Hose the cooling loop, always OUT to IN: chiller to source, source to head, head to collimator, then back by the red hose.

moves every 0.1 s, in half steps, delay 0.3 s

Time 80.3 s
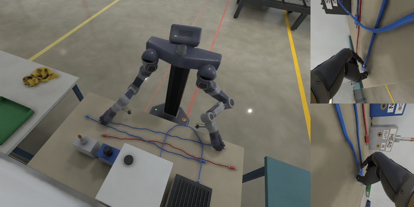C554 R413760397427567516478499402016t515525625i515569625m506543574r490540566l478539560e464763480 L627760349573566483523500597015t515474624i515432625m507456574r490460566l479461560e653744432

Rt500505500i500494500 Lt502484496i502516496l501500497
R498502502t500506500i500493500 L500500502t503478493i504523492m500500497r500500497
Rt501506500i501493500 Lt503477491i504523490m500500497r500500497l501499497
R500500502t501506500i501492500 L498498500t503477491i504524490m500500497
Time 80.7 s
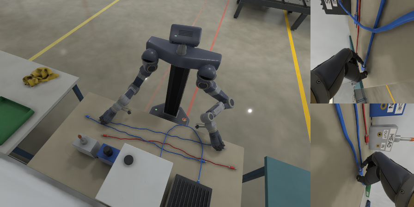C554 R413760397427567516478499402016t515525625i515568626m506543574r490540566l478539560e464763480 L627760349573566482523501597006t515468623i516437624m507456572r490460565l479461558e653744432

Rt501506499i501492499 Lt503477491m500500497r500500497
Rt501506499i501493499 Lt503479492i504520492m500500497r500500497l500500498
Rt501511496i502486495m500500499r500500499l500500499 Lt502485495i502512496m500500497l500500498
Rt502521492i504476490m500500497r500500497l501500497 Lt501484494i501514495m500500497r500499497l500500498
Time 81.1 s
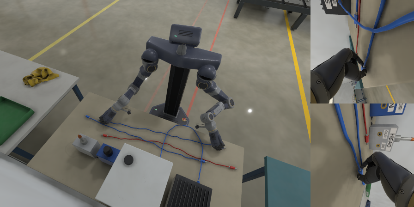C554 R413760397427567516478499403006t515532625i515562627m506543574r490540566l478539560e463763479 L626760349573567483523500597003t515466623i516440624m507456569r490460561l479460555e653744432

Rt503530487i506468484 Lt502481493i501517494m500500497l500499498
Rt504530487i506470485m500500497r500500497 Lt502482494i502515495r500499498
Ri506471486m500500497r500500497l501501497 Lt501491497i501507498m500499498r500499498
R502494500m500500497 L500494502l500499499
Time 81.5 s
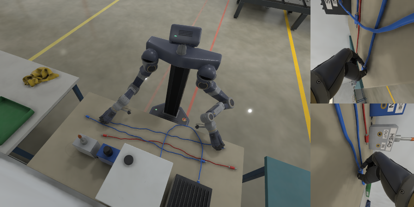C554 R413760397427567516478499403004t515533624i515559626m506544572r490540564l479539558e463763479 L626760349573567483523500597003t515466623i516440624m507456565r490460558l479460552e653744432

R502486500m500500497r500500497 L500486502t501488496i501511496r499499499
R500468500500496500500t502527489i505475489m500500497r500500497l500500498 L498468502500504502500t501491497i501509497r499498499
R500450500500494498500t500518493i503482493m500500497l500500498 L494450501502506502500t500490497i501510497
R498436498501488496500t499514495i502487495m500500497r500501497l500500498 L484436497503514503500
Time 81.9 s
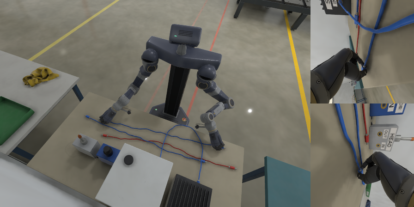C554 R413759397428567516478500403003t516533624i516558625m506544569r490540561l479540555e463763479 L626759349573567483523500597004t516466623i516439624m507455563r490458556l478459551e653744431

R497428495501482494500m500500497l500501498 L475428493505524503500
R496436491504476493500m500500497e450460487 L467434491505530505500e515462466
R496450489504472491500m500501498r499501499e454462494 L461448490507534506500t501486496i502512496
R496462491502470490500t501516495i503485495l500501499 L460460487507536506500t501483494i502515495
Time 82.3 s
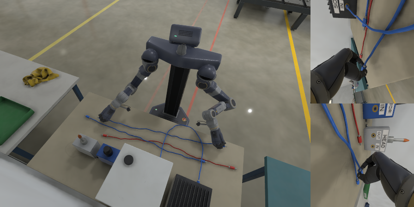C554 R413748396428568512485501401004t516533624i516559625m506544565r491541557l479540552e455757475 L624748348570568478531499595004t516467623i516439624m507455563r490457556l478458551e655739425

R496470491502470490500t501519494i503482494r499502499 L462470488507536506500t501481493i503518493
R496476491502470490500t501522492i504479492 L462478488507534508500t502479492i504521492
R494482490502470492500t501524491i504476490 L462482486507534508500t502476490i504523490
R494486490502470492500t502527489i504473488 L462484486507536508500t502475489i504524489
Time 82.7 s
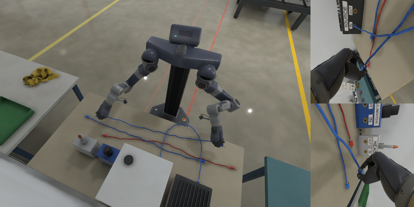C554 R412738393431573498506504400004t516533624i516559626m506545563r490542556l478541551e446750474 L615738345559572465555495583003t516466623i516439624m507455563r490457556l478458551e657732420

R496488491502470490500t502525490i503475489 L462486486507536508500t502474489i501524489
R496488489502470490500t501517494i502483494m500500499 L462488486507536508500t504475489
R494490489502472492500t501516495i503485495 L462490486505536505500t507478491i499522490
R496490489502470492500t500514495i502486495 L463492484505536505500t508475489i501525489
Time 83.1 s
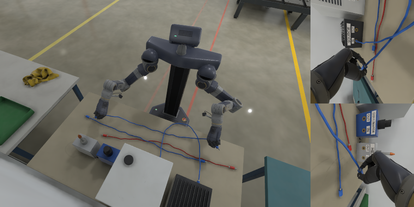C554 R411734389438577485530505405004t515533624i516559626m506545563r490543556l478542551e442745474 L605734341545577455575495565001t513465623i522441625m507455563r490457556l478458551e657730417

R496490489502470492500 L461492481505536507500i502524489
R494492489499470494500 L459492481503538507500e491490476
R494494489499470496500 L459492481501536504500t502474489
R494492489497470497500 L460494479501536504500
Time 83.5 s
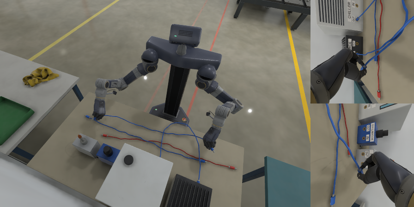C554 R411732386448581473551504414004t515533624i515559626m506545562r490543556l478542551e439740472 L596732337528581449591495542002t517466623i516441624m507455563r490457556l478458551e656728413

R497494487497470497500 L458496477499536506500
R497498487496470499500 L457496472495536505500
R495500487493470503500 L455498470493536505500
R494502489489472506500 L456502468489534504500
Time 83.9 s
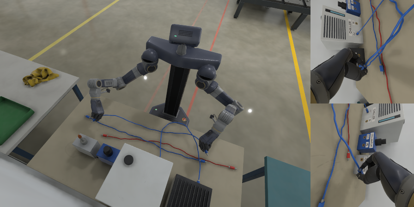C554 R410731382458582461569501428004t515533624i516559626m507545562r490543556l478542551e436736470 L586731332510583444599498515002t518465623i517441624m507455563r490457556l478458551e653727407

R494506489486474507500 L457506464485532503500
R495510485484476509500 L455510460481530502500t500481493i502517494e469506471
R494512480484476509500 L454512455479528504500t499489496i500509497m500500499e469506473
R491514476486480509500 L457514454481524504500
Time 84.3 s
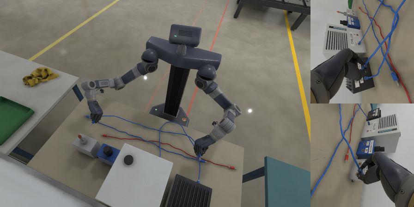C554 R409731379466578447584499445004t515533624i516559626m507545562r490543556l478542551e436735468 L575731324491579439599502488002t518465623i517441624m507455563r490457556l478458551e646728400

R488514471488484508500 L463516455485518503500t499490497
R489514473493490505500 L471516463492512500500
R491512477495496503500 L480512471496508501500
R495508485498498502500 L490506481t499488497i502511497m500500501
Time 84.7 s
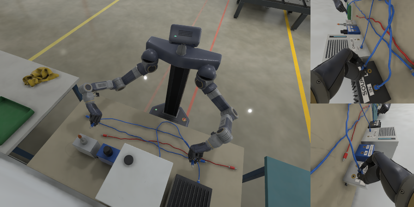C554 R407734373471569434592500460004t515533624i516559626m507545562r490543556l478542551e437734465 L565734314477569432595501468003t517465623i516439625m507455562r490457556l478458551e639729394

R498504491 L496502491498500500500
R499500496 L498500498
L500500500
hold
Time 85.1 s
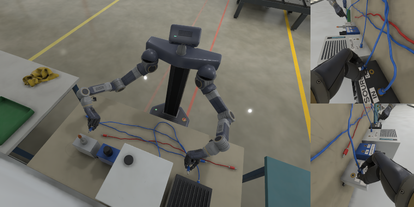C554 R405737368473567431593500464004t516533624i516559626m507545562r490543556l478542551e437733462 L560736307473567431593500464003t517466624i516439625m507455562r490457556l478458551e635729390

hold
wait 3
Lt498489496i502512496
hold
hold
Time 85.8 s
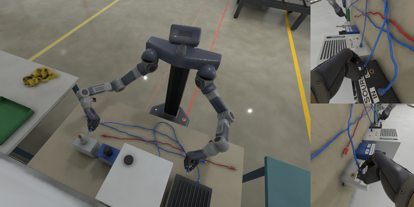C554 R405737367473567431593500463004t516533624i516559626m507545562r490543556l478542551e437733462 L560737307473567431593500464003t517465624i516439625m507455563r490457556l478458551e634729390

hold
hold
hold
hold
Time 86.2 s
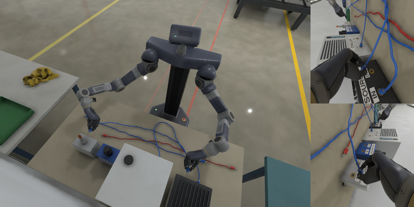C554 R405737367473567431593500463004t516533624i516559626m507545562r490543556l478542551e437733462 L560737307473567431593500464003t515465624i516439625m507455563r490457556l478458551e634729390

hold
hold
hold
hold
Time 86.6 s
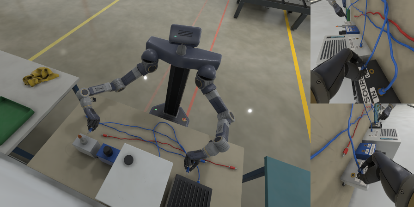C554 R405737367473567431593500463004t516533624i516559626m507545562r490543556l478542551e437733462 L560737307473567431593500464003t515465624i516439625m507455563r490457556l478458551e634729390

hold
hold
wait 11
Rt499514496
hold
